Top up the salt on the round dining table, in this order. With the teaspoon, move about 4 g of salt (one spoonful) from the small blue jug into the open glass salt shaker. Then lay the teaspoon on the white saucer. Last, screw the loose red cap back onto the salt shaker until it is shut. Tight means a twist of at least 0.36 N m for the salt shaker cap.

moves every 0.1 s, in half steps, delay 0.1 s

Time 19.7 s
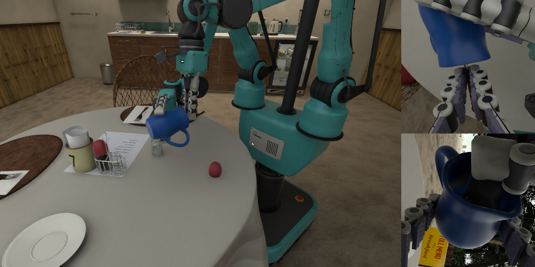C530 R473566376502505400493400495073e518487475 L490562388496598481447514583006e592474430

R502496501488500517500 L502512501488500519500
R502496501492500512500 L502508501
L504502501496500507500
hold
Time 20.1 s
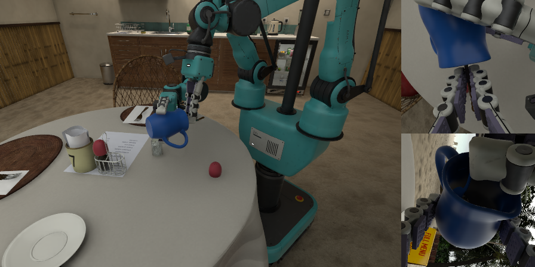C530 R473566376502498400503400502073e515490472 L491565388486596474445514582006e597472432

hold
hold
hold
hold
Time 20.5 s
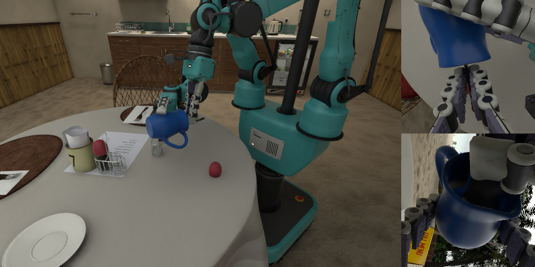C530 R473566376502498400504400502073e515490472 L491565388485595474445514582006e597472432

R504496501499498502500 L504498501495500509500
L505500504491500516500
L507504504484500524500
L507508504480500529500
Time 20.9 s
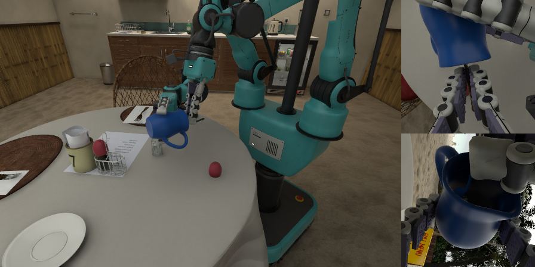C530 R473566376503498400504400502073e515490472 L491565388482594472444514582006e599472433

L505516504475500538500
L504522501471500545500
L502522501471500545500
L503518503475500540500
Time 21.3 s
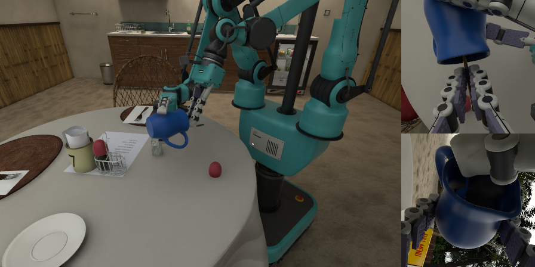C530 R473566376503498400505400503073e515490472 L491568388464584460442513580006e607470436

L510506507
L520496515496500507500
R502494501501500498500 L533488521504500493500
L541484528508500488500
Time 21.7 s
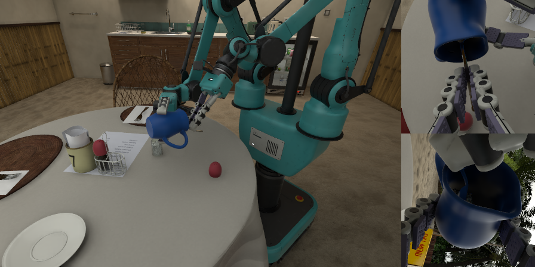C530 R473566376503498400505400503073e515490472 L492571389450572451439512579006e610470437

R502496501503500497500 L549482532511500485500
R502496501503500497500 L554480534512500483500
R501496503504500495500 L557482537512500481500
R501496503504500495500 L559482538510500482500
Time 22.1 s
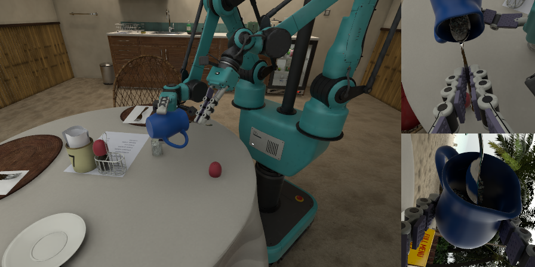C530 R473566376503499400503400501073e515489473 L500568394456578455440512579006e618470438

R502496501504500493500 L557480537509500486500
R502496501505500491500 L556478537508500488500
R502496501508500488500 L554474536507500490500
R502496501509500486500 L550472533505500491500
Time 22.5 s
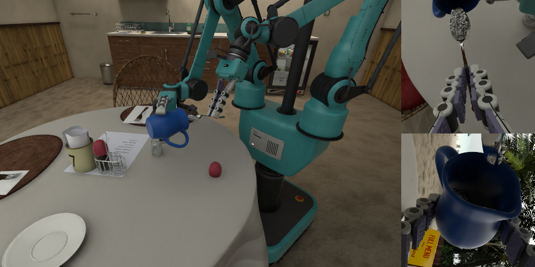C530 R473566376503501400499400499073e516488473 L509565400464584460442513580006e628471440

R502494501507500490500 L537478522504500495500
hold
L507494504
hold
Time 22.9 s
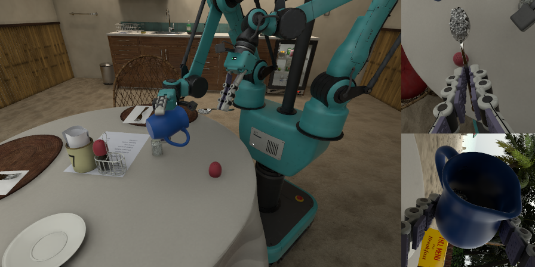C530 R473565376503506400493400494073e518487475 L516562405467587462442513581006e636472440

hold
hold
hold
R499528537514498483500
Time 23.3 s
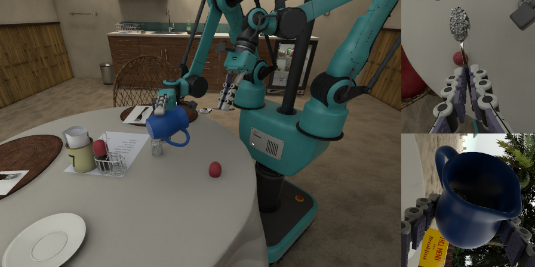C530 R473565376503506400492400494073e518487475 L516562405467587462442513581006e636472440

R496558572528494465500
R503576597539492451500
R511574598544492447500 L498498499500502500500
R524568589546492448500 L479506487499514497500
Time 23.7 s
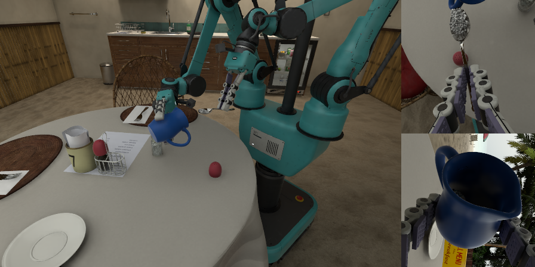C530 R472573385508517402477404482073e516487478 L516562405467587463442513581006e636472440

R532562584547492446500 L456516473499528497500
R541556576547492446500 L436524463501538498500
R549550570547490446500 L429526460501542498500
R560542563547490446500 L429526460500544500500
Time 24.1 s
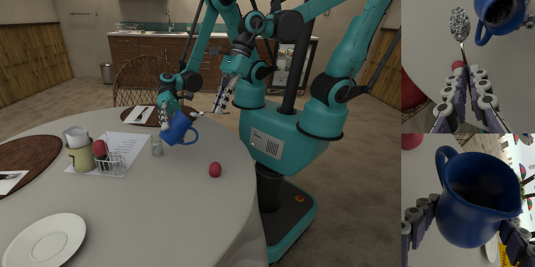C530 R477585399520537409451424458073e515485483 L510564401464587467453514587006e629471440

R567536559547490446500 L431524461500544500500
R575530553547492446500 L431526461500544500500
R582522545545492445500 L431524459500544500500
R598512535545490445500 L431526459499544497500
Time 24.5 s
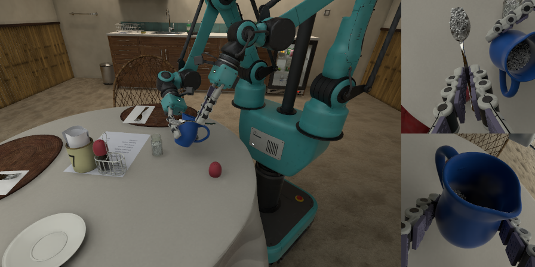C530 R487592409539550423434456438073e515485485 L497569395458588478477513596006e615470437

R607506526544490449500 L431526459499544497500
R586522515534492460500 L431526461501544498500
R550540508521494475500 L434524462500542500500
R520538504 L453516475500530500500
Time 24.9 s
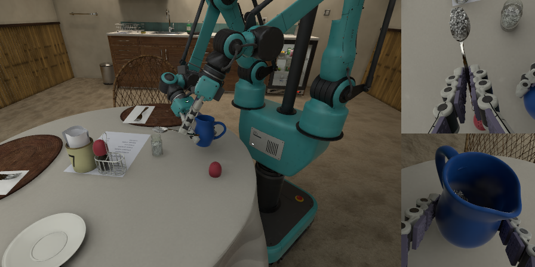C530 R503595414557554438430493429073e516485482 L485575388455588489503514599006e600472431

R506522502
hold
hold
L503496499
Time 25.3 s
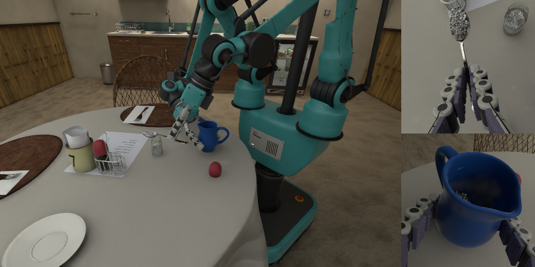C530 R505601415561553441431500428073e512489479 L479577384454589495516513598006e593474427

hold
hold
hold
L504496501
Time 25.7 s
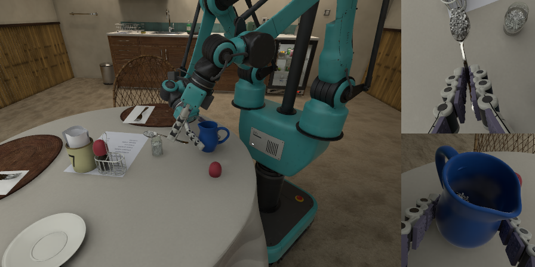C530 R505601415561553441431500428073e512489479 L479577384454589495516514598006e593474427

hold
hold
hold
hold
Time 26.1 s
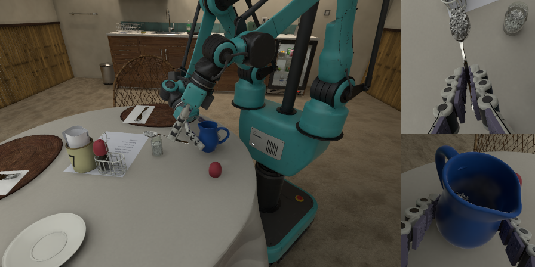C530 R505601415561553441431500428073e512489479 L479577384454589495516514598006e593474427

hold
hold
hold
L503498505
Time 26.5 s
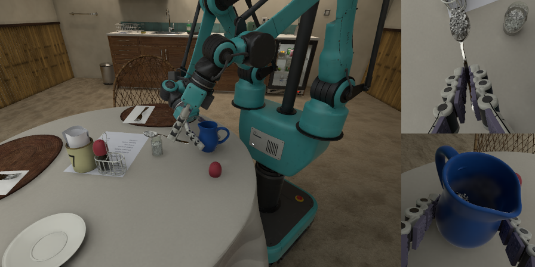C530 R505601415561553441431500428073e512489479 L479577384454589495516514598006e593474427

R502502501 L512510535496506501500
R500510500 L523522566489512503500
R500516500 L530530583484516503500
R500516500 L529530581483516501500
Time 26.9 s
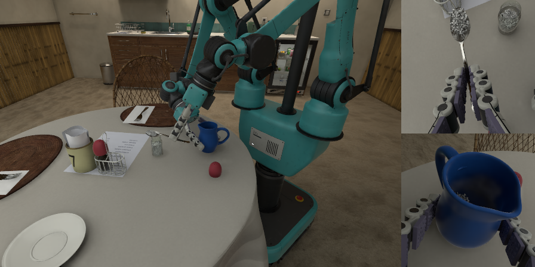C530 R505602415561553441431500428073e511490478 L480579389453588494519516597006e594473428

L520528561483516501500
R500504500502502501540 L512524542484518499500
R502498501502502501540 L500512521483518486500
R502498501499500502540 L492498506483516474500
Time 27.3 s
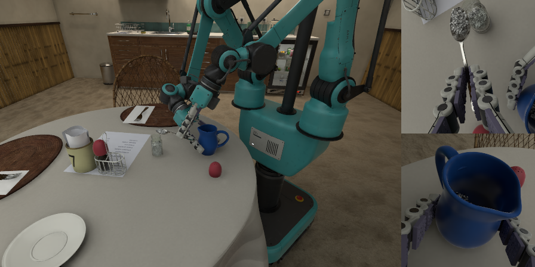C530 R505604415561553441431500428073e509492477 L484584400452587490528526592006e596473432

R502498501499500502532 L486488498484514464500
R497492503 L485480495483516461500
R478470522500500500500 L483474493481518462500
R456446545500500500479 L483472493480520464500
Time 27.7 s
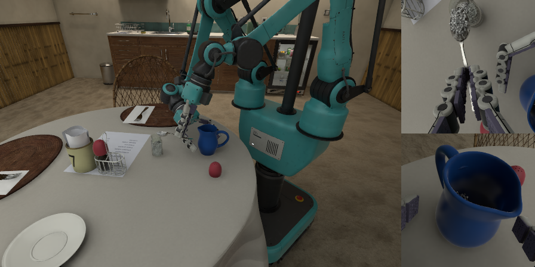C530 R505604415560553441430499428116e509491477 L482584400467593485541529586006e591474432

R440426556498504499500 L482470492479522466500
R432418554499508497460 L479470493477522466500
R415428536495520496467 L478472495477522466500
R397444520491532495500 L478472497477522466500
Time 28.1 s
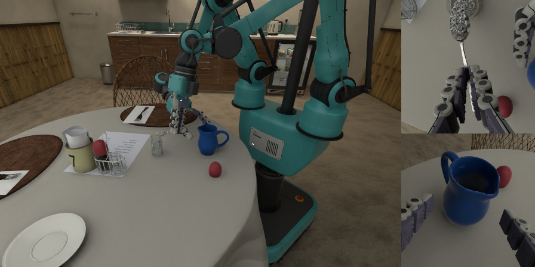C530 R496594423560553439429499429077e513486486 L478580399485596477558528577006e583477432

R381466510488540492500 L477476499479522468500
R376484509486544491500 L479478500480520471500
R376506509486544491500 L480482502481518475500
R379524510487544494500 L482484505480516477500
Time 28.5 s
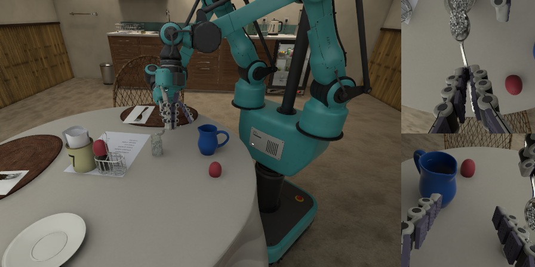C530 R477587425548547426416499445070e511486492 L474576399500594465572524565006e574481433

R384542509487544494500 L481486507479516479500
R396552509489540494500 L481488507479516479500
R431542505493528496500 L482488511479514479500
R466522502 L483488514478512478500
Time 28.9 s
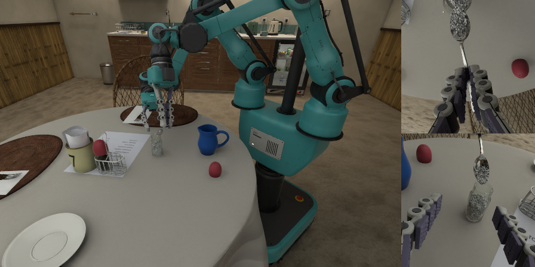C530 R457593427530539413405500468070e499495494 L470574400508588454581521555006e567485435

L484488516477510480500
L484490516475508479500
L484490518475508479500
L484490518476506478500
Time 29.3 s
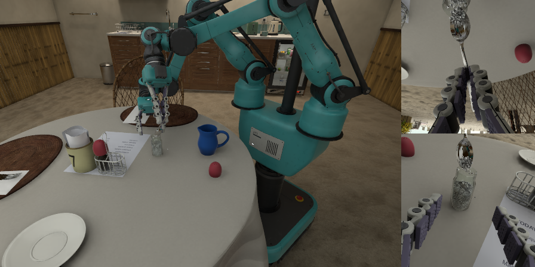C530 R452596427524537410404500474070e496498495 L467572402516580442587517547006e559491438

L484490518476504478500
L486492519475502479500
L491494514481502486500
hold
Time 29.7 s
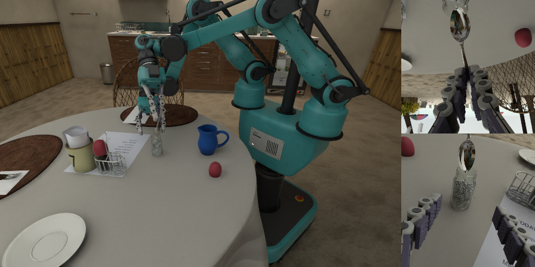C530 R452596427524537411403500474070e496498495 L464571405523568431590512542006e551499442

hold
hold
hold
hold
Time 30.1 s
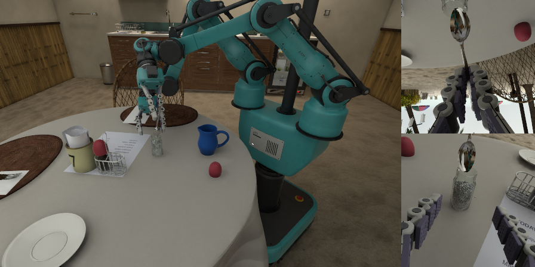C530 R452596427524537411404500474070e496498495 L463571406525564428591510541006e549501444

hold
hold
L503496497
hold
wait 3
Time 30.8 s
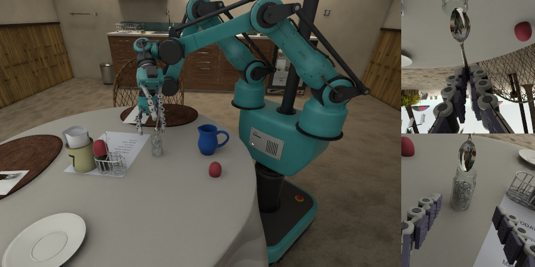C530 R452596427524537411404500474070e496498495 L463571406525564428591510541006e549501444

L509464492
L516436478501498503500
L523448442506490514500
L522486406512480529500
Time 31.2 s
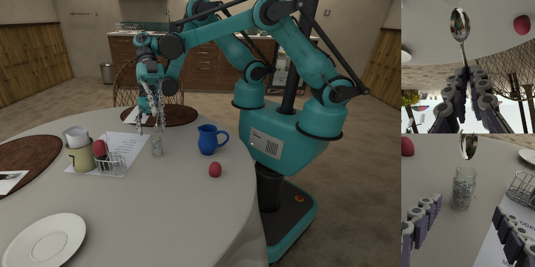C530 R452596427524537411404500474070e496498495 L464565404525565428590511542006e551499443

L514522378517472539500
L500536368519466546500
L490540367520464548500
L479540369520464550500
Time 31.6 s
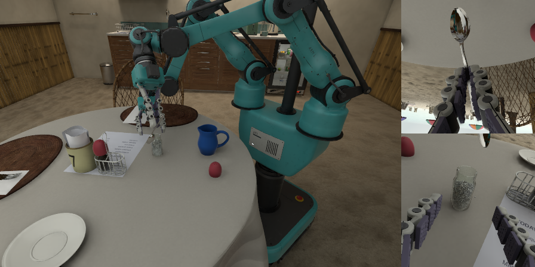C530 R452596427524537411403500474070e496498495 L466569384521576439578525558006e556494434

L470540371519464552500
L461540372519464552500
L452542375521464553500
L445542377521464553500
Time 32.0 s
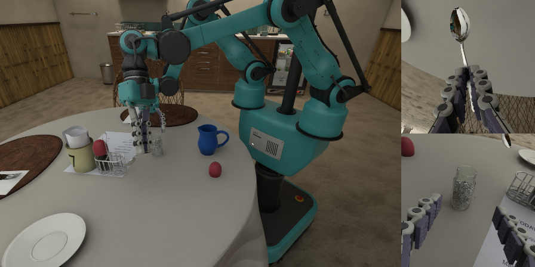C530 R452596427524537411403500474070e496498495 L460576362509587452554537576006e556496422

L435540381521464553500
L428540385521464553500
L419540390519464552500
L413540397519464552500
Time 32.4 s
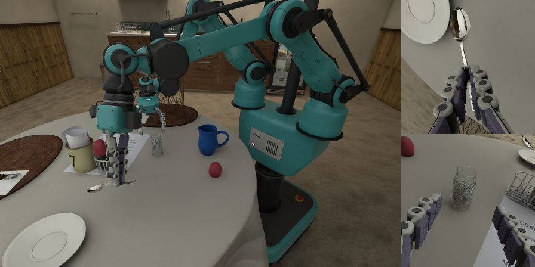C530 R452596427524538411403500474070e496498495 L449584342491593463524538589006e552505410

L403536404518464550500
L401532416516468547500
L427522445511478533500
L464512474
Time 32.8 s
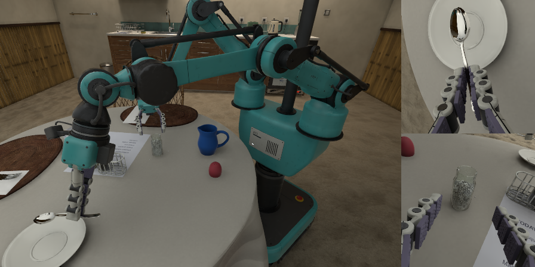C530 R452596427524538411403500474070e496498495 L433590326473591470495530595006e545524399

L489502494501496509500
hold
hold
hold
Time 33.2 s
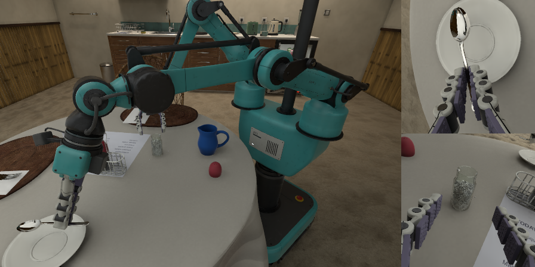C530 R452596427524537411403500474070e496498495 L430591324468590470491529595006e543531396

L504496501
L504500501
L504520501
L502542501500502500500
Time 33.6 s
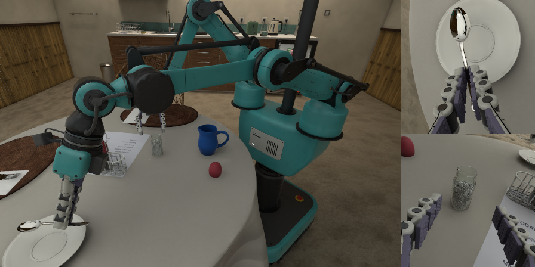C530 R452596427524537411404500474070e496498495 L430592324468590470491529595006e543531396

L503550499
L503542499501502498500
L503530499
L502518501501500498514
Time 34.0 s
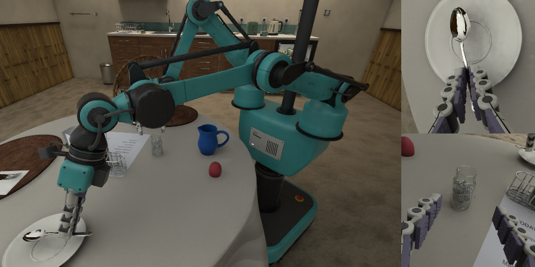C530 R452596427524538411403500474070e496498495 L430600323469590470492529595006e543533396

L502508501
L504502501
hold
hold
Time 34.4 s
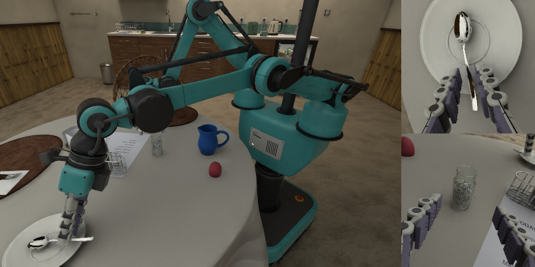C530 R452596427524537411403500474070e496498495 L430602323469590470492529595020e542536395

hold
hold
L505462504
L510430507499496502532
L531418522503476503500
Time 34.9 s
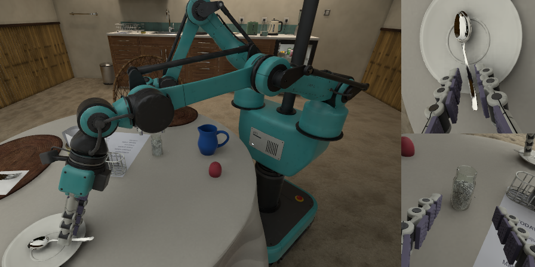C530 R452596427524537411403500474070e496498495 L430601323469590470492529595020e542535396

L555432538508452507540
L579452555514430509540
L594466566517418512529
L603474571518410510500
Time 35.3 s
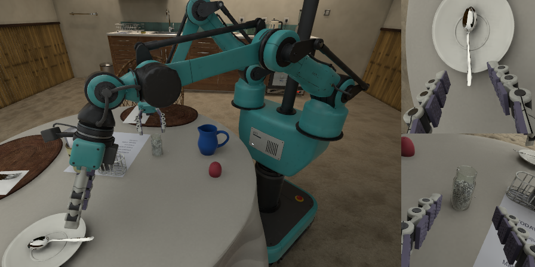C530 R452596427524537411404500474070e496498495 L437590329473591467470524592062e548518400

L603480571518408510500
L602484570520408510500
L600488570520408510500
L600492570520408510500
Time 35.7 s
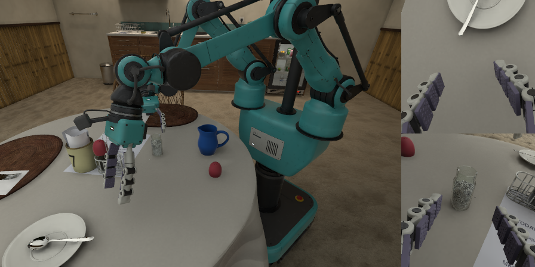C530 R452596427524537411404500474070e496498495 L453586341484593466426512566069e556501408

L601494572520408509500
L602498570520408509500
L599500571520408510500
L599504571520408510500
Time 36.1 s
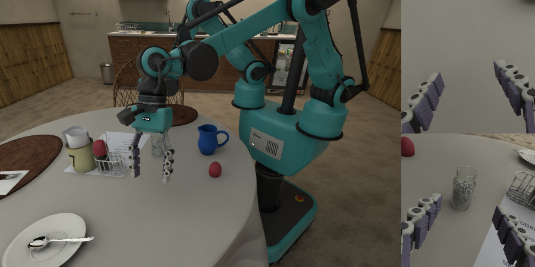C530 R452596427524537411404500474070e496498495 L470586353495596471402501519069e565491414

L599506571520408510500
L599510571520408509500
L599514571520408509500
L597518571522408511500
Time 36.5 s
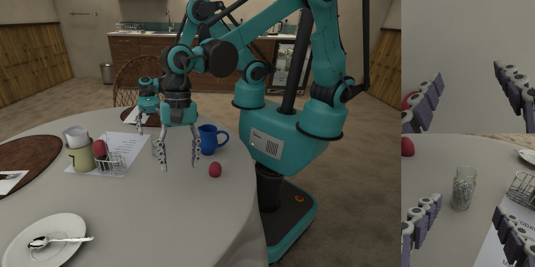C530 R452596427524537411404500474070e496498495 L486587365502598481406495466069e574484418

L597522571522408511500
L597526571520408510500
L592530567520412510500
L566522548515438507500
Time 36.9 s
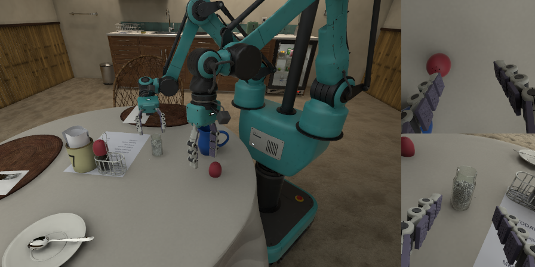C530 R452596427524537411404500474070e496498495 L503591377502600493437496422069e584478422

hold
L512502508
hold
hold
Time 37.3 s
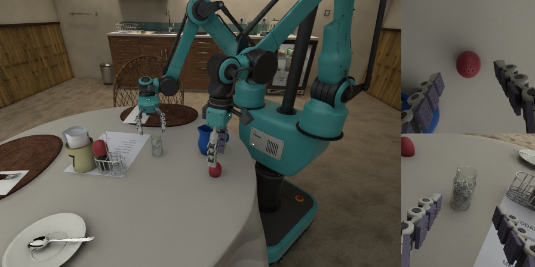C530 R452596427524537411404500474070e496498495 L511594384499600499461499408069e589476424

hold
L500532500
L498566499501498498500
L498576499
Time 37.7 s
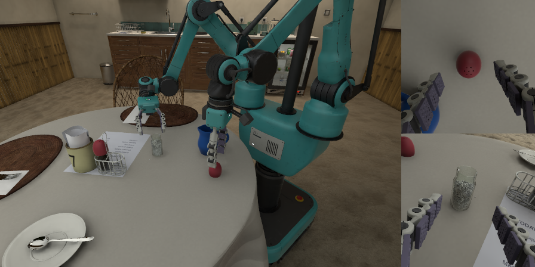C530 R452596427524537411404500474070e496498495 L511595384500600500461500408069e588476423

L498562499
L502534501
R504496501
hold
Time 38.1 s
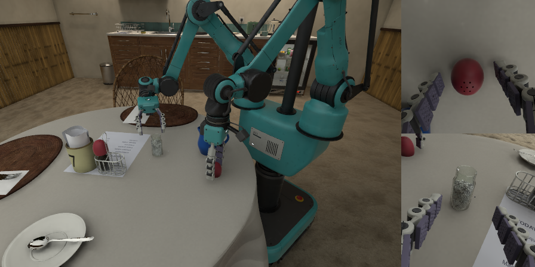C530 R452596427524538411403500474070e496498495 L510607384501600500462500408069e580480419

L502498501500500500460
L502498501500500500460
L503498499500500500460
L503496499500500500464
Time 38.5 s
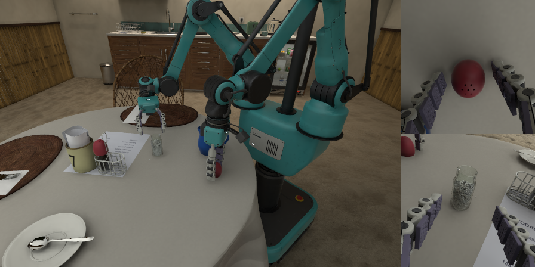C530 R452596427524537411403500474070e496498495 L510608384501600500462500408053e579480419

hold
hold
hold
hold
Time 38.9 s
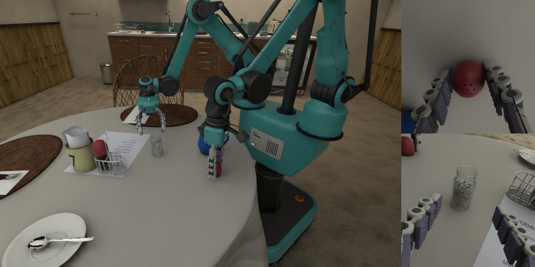C530 R452596427524537411403500474070e496498495 L510607384501600500462500408041e579480419

hold
L500462500
L492428504
L459418523499494502500
L423428543499488502500
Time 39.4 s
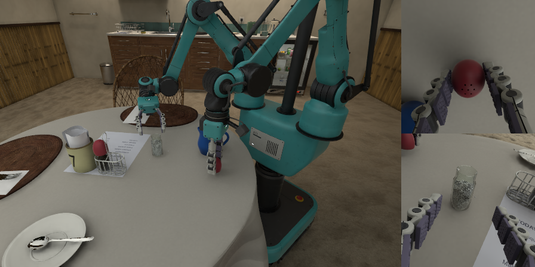C530 R452596427524537411404500474070e496498495 L509601384501600500462500408041e582479421

L394442555499484502500
L384446560501482503500
L386446560501482503500
L386446560501480503500
